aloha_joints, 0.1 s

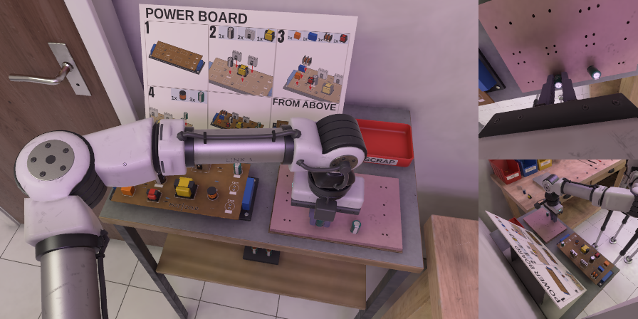R joints -51 103 92 108 -101 -84 -75, 717 -31 36, 0 0 -100, 31 -95 0, 15. Torso joints 612. Camera 376 -95 675, 49 33 -80, 49 -87 -6
[-0.885, 1.797, 1.613, 1.889, -1.770, -1.458, -1.304, 0.13, 0.612]

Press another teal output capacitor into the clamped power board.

[-0.904, 1.824, 1.576, 1.881, -1.807, -1.486, -1.197, 0.07, 0.611]
